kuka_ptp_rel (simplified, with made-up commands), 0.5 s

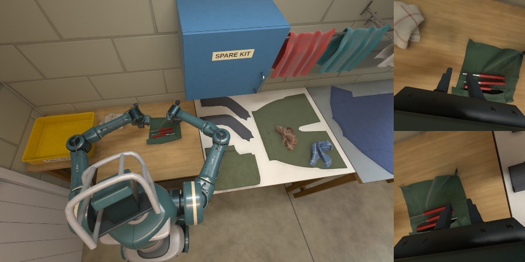R joints 94 31 -96 84 -100 76 -126, 584 -145 81, 30 0 -95, 1 -100 0, 34. L joints 92 20 -91 81 77 -82 63, 569 63 90, 29 1 -96, 1 -100 0, 34. Torso joints 325. Base. Camera -56 -201 1080, 49 -6 -87, -9 -100 2

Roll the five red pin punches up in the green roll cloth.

R: PTP_REL {A1 1.94, A2 3.16, A3 -0.65, A4 12.69, A5 6.07, A6 5.28, A7 8.21}
L: PTP_REL {A1 0.32, A2 5.60, A3 1.06, A4 14.54, A5 6.59, A6 -5.57, A7 8.00}
